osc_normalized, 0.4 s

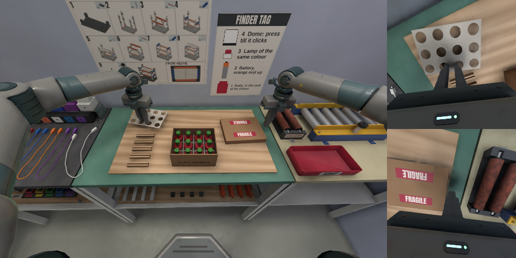R 668 -378 61, 0 0 -100, 6 -100 0, 0. L 702 264 44, 0 0 -100, -23 -97 0, 17. Base. Head 0 48. Camera 136 -1 614, 67 0 -74, 0 -100 0

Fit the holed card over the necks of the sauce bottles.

[0.002, -0.001, 0.003, 0.000, 0.000, 0.000, 0.99, -0.105, -0.124, 0.357, -0.002, -0.002, 0.031, 0.81, 0.000, 0.000, 0.000, 0.000, 0.000]
